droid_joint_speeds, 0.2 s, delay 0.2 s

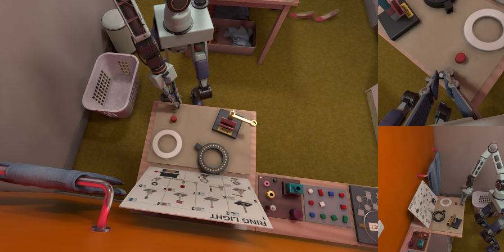R joints 81 35 59 140 -37 10 -28, 402 -82 850, 36 24 -90, 54 -84 0, 13. Torso joints 318. Base. Camera 831 -93 1648, -35 5 -94, 20 98 -2

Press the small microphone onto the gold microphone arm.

[0.15, -0.12, 0.42, -0.12, 0.26, 0.27, 0.07, 0.94, 0.000, 0.000, 0.000, 0.00]
